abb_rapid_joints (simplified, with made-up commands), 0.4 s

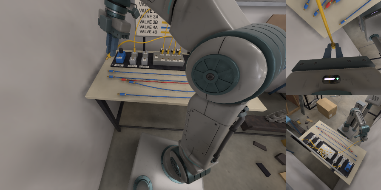R joints -33 12 16 69 18 95 75, 331 384 252, -21 29 -93, -44 -88 -17, 13. Torso joints 251. Base. Camera -4 168 454, 59 14 -79, 24 -97 0
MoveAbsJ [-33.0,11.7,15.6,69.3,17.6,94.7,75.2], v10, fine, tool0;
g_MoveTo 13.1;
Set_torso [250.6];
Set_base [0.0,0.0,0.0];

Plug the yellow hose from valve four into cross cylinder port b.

MoveAbsJ [-34.0,14.9,14.6,50.5,5.3,103.4,68.7], v300, fine, tool0;
g_MoveTo 0.0;
Set_base [-0.1,0.0,0.0];
